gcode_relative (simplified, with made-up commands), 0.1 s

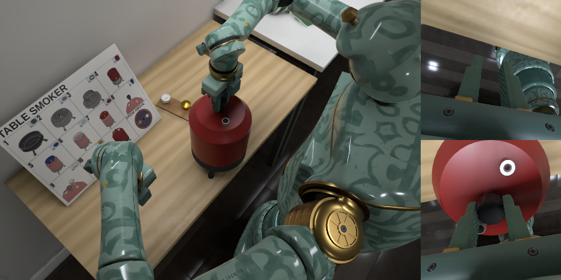R 381 -26 1109, 1 0 -100, -18 -98 0, 30. L 423 311 1073, -1 1 -100, -12 -99 -1, 22. Base. Camera 150 464 1812, 24 -45 -86, -88 -48 1

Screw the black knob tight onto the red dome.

T1 G91 G1 X0.0 Y0.0 Z0.0 A0.0 B0.1 C-5.7 S0.0
